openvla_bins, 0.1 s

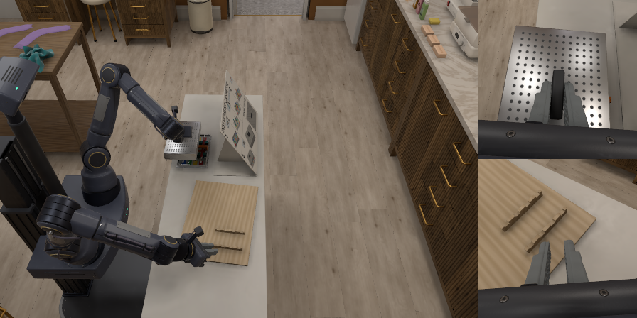R -92 312 1351, 58 17 80, 59 59 -56, 16. L -248 -111 1717, 3 2 100, 100 3 -3, 14. Base. Camera 1306, -1 -68 -73

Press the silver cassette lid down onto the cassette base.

128 128 128 128 128 128 38 137 131 136 128 128 128 0 128 128 128
